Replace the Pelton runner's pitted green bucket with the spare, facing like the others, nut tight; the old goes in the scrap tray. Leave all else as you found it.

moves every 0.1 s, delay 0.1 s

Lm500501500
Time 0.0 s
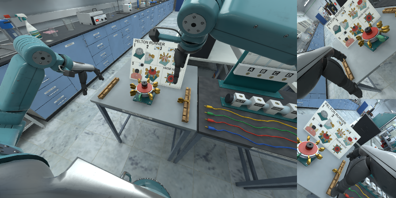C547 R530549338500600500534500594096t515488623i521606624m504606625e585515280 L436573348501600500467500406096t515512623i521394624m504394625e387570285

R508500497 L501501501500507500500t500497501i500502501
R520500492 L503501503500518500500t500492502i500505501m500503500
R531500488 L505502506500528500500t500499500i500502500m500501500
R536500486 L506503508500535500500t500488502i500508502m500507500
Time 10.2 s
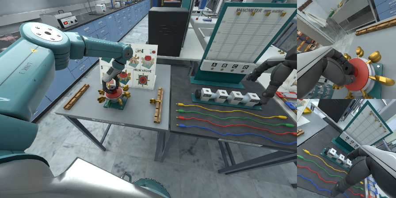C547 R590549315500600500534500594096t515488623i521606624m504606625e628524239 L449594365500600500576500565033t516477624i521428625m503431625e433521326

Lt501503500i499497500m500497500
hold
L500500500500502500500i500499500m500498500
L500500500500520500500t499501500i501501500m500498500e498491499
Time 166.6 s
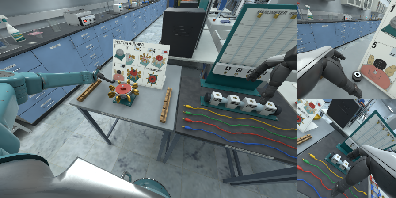C547 R590549315500600500534500594096t515488623i521606624m504606625e628525240 L422609412549571550572500430071t515512623i515395624m506457575e395544308

L502505503t500490502i500506502m500500498
L503505502t500496500i500505501m500499500
L502505502t500499500i500505501m500500499
L502505502t500503500i500499500m500500501
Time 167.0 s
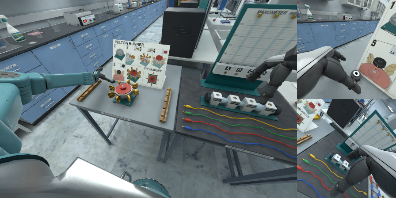C547 R590549315500600500534500594096t515488623i521606624m504606625e628525240 L423611413549571550571500430060t515504625i515401626m506457574e397545310

L503505502t500499500i500498499
L503505503
L502504503t500497499i500502499
L502504502i500504498
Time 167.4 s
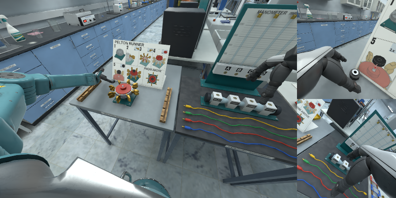C547 R590549315500600500534500594096t515488623i521606624m504606625e628525240 L424613414549571550572500430057t516503625i516405627m506457574e399547311

L503505502t500495499
L503505503i500493498
L503505503t500495500i500488499
L502505502t500494500
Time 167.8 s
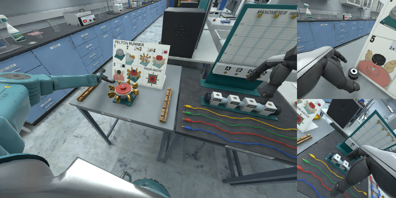C547 R590549315500600500534500594096t515488623i521606624m504606625e628525240 L426615415549571550571500430051t516498624i515408626m506457574e400548312

L503506502t500497500i500504500
L504507504t500494500i500511501m500500498
L504508505i500503500m501500500
L504508504t500495500i500503499m501500500
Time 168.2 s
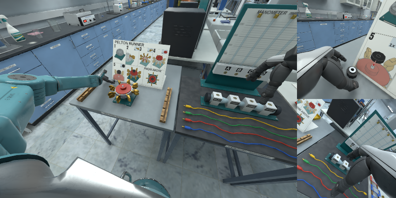C547 R590549315500600500534500594096t515488623i521606624m504606625e628525240 L427617416549571550572500430047t516493624i515406626m506457574e403550313

L504508504t500495500i500507499m500500501
L503505503i500511499
Lt500501500i500506500
Lt499495500i500504500m500500499
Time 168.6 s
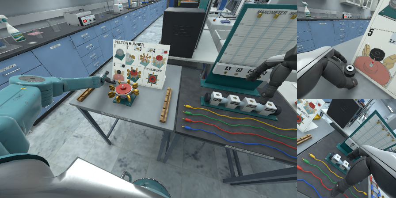C547 R590549315500600500534500594096t515488623i521606624m504606625e628525240 L429620418549571550571500430037t516487624i516414625m506457574e406553315

Lt499490499i500506500m500500497
Lt499487499i500509500
Lt500487499i501510500m500500497
Lt500489499i501510499m500500497
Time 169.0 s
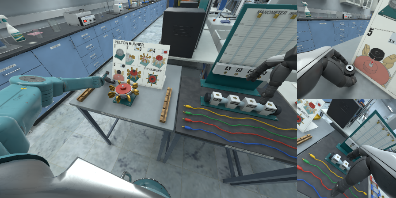C547 R590549315500600500534500594096t515488623i521606624m504606625e628525240 L429620417549571550571500430026t516480624i516421625m506457572e406553315

Lt500490499i500509499m500500497
Lt500490498i500509498m500500497
Lt499494499i500506499m500500497
Lt499495499i500504500m500500497
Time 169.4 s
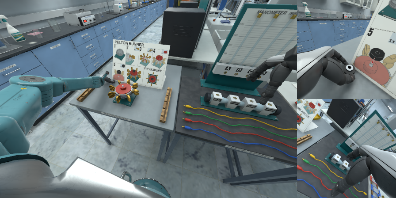C547 R590549315500600500534500594096t515488623i521606624m504606625e628525240 L428620417549571550572500430017t516474624i516427625m506456568e406553315

Lt499497499i500502500m500500497
L499500500t499496499i500503500m500499498
L497494498t499495499i500505499e495493499
L494488495t499496500i500503500e489488496
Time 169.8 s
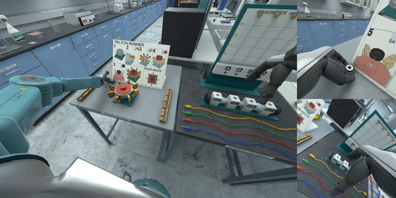C547 R590549315500600500534500594096t515488623i521606624m504606625e628525240 L428620417549571550572500430018t516474624i515426625m506456565e406553314

L493483493i501504500m500500501e485486494
L493483491500501500500t501495499e484486493
L491483488497505502500t501494499i501506499
L488484485494508506500
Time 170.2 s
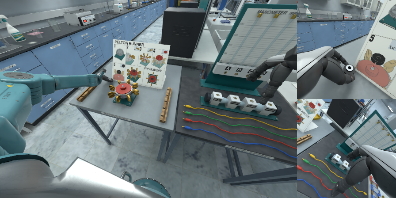C547 R590549315500600500534500594096t515488623i521606624m504606625e628525240 L426614415549571550571500430018t515474624i516426626m506456565e400547312

L487488481493511508500t500494499
L488492479492514510500
L488493479491514511500t500492498i500507499e487483489
L489493480492514511500t500491498i500508499m500500499e487489488
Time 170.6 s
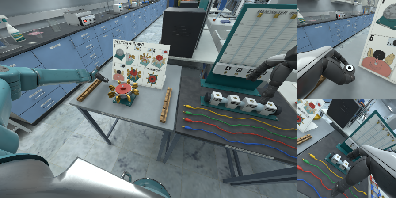C547 R590549315500600500534500594096t515488623i521606624m504606625e628525240 L420609407547580536560501420018t515474624i516426625m506456565e394538308

L489494479492515512500t500493498i500507499m500500498e486494485
L489494479493515513500t501495499i501505499m500500499e487496486
L491494480493514514500t501494499i501506499
L492495480494513514500t501495499i501505499m500500501
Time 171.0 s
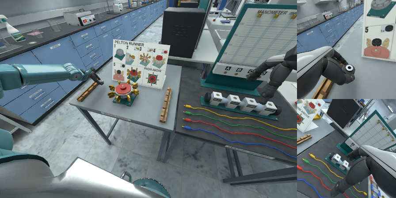C547 R590549315500600500534500594096t515488623i521606624m504606625e628525239 L415607396536592516541500409017t515474624i515426625m506456564e387534301

L494497480494512515500m500500502
L494498481495511516500
L496499482496511516500t500494499
L496500482496511516500
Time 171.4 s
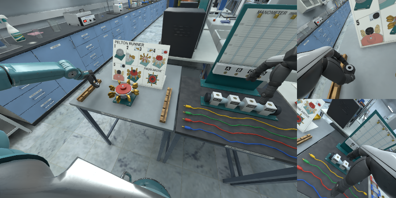C547 R591550315500600500534500594096t515488623i521606624m504606625e628525240 L412606389519598506527500404018t516474624i516426625m506456566e385533298

L497501482496510516500
L498501482497509517500
L499501482498509517500
L499501482498510517500
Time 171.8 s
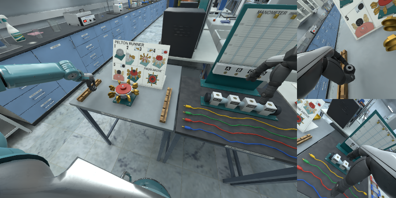C547 R591550315500600500534500594096t515488623i521606624m504606625e628525240 L409606381496600500512500401017t516474624i516426625m506456566e383533295

L498502482499510517500
L498503482500509517500
L499504482500509517500
L499505483500508518500
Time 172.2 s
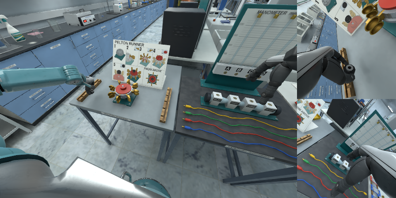C547 R591550315500600500534500594096t515488623i521606624m504606625e628525240 L408607373471596501498501400017t516474624i516426625m506456566e381534293

L500507485501507518500
L502511488502507518500e505506507
L503514491502506518500e509508513
L504515493502504518500e512508517
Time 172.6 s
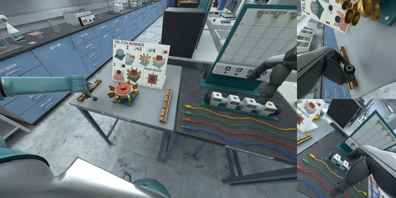C547 R590549315500600500534500594096t515488623i521606624m504606625e628525240 L407609367448585507487500401017t516473624i516426625m506456566e381535293

L504513495502503514500e512507516
L503510497502502510500e509508511
L501506498501501506500
hold
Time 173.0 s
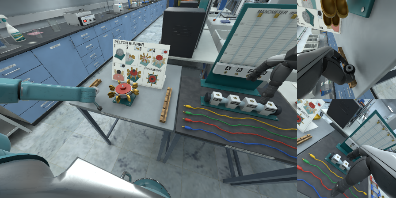C547 R590549315500600500534500594096t515488623i521606624m504606625e628525240 L407614365431571513482500402017t516473624i516426625m506456566e386539300

L500500500
hold
hold
L500502500
L500503500
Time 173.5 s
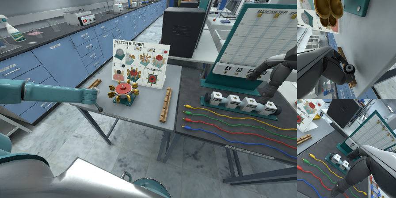C547 R590549315500600500534500594096t515488623i521606624m504606625e628525240 L407615365430570513482500402017t516473624i516426625m506456566e386539300

L500504500
L500505500
L500505500
L500504500t500496499i500504500
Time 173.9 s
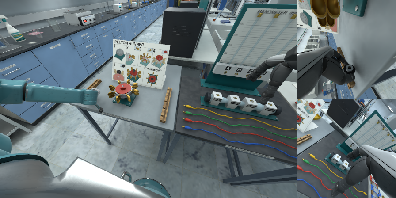C547 R590549315500600500534500594096t515488623i521606624m504606625e628525240 L407616365430570513482500402017t516473624i516426625m506456566e387540300

L500503500t500499500i500501500
Lt500501500i500499500
Lt500501500i500499500
Lt500502500i500498500
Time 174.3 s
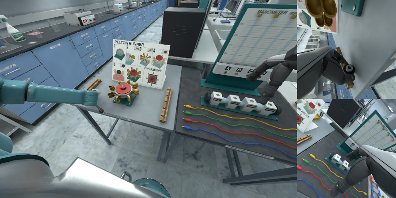C547 R590549315500600500534500594096t515488623i521606624m504606625e628525240 L407617365430570513482500402019t516474624i515425625m506456566e387540301

Lt500502500i500498500
Li500499500
Lt500505500i500501500m500501503
L500500500500500499500t500506500i500501500
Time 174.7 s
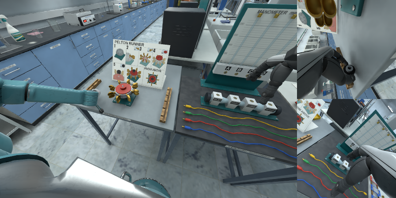C547 R590549315500600500534500594096t515488623i521606624m504606625e628525240 L407618365430571513482500402022t515476624i515423625m506456566e387540301

L500499500499500496500t500506500m500500504
L499498500499500493500i500499500m500500503
L498498500499500490500t500505500i500496500m500500504
L499498500498500489500m500500503
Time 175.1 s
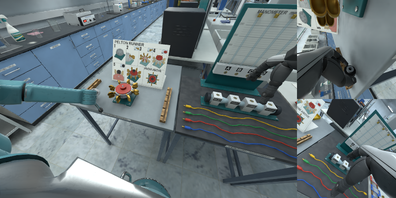C547 R590549315500600500534500594096t515488623i521606624m504606625e628525240 L407617365435575512482500402028t515483624i515424625m506456571e385539298

Lm500500503
Lt500501500e496506493
L500500501500500499500
Le497508494
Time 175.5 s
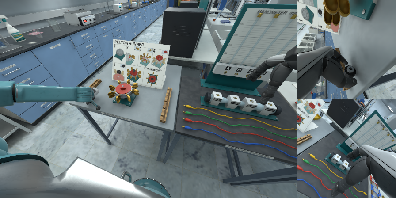C547 R590549315500600500534500594096t515488623i521606624m504606625e628525240 L408617365442580511482500402032t515486624i515420625m506457574e383540295

hold
Le498509495
hold
Le498508495
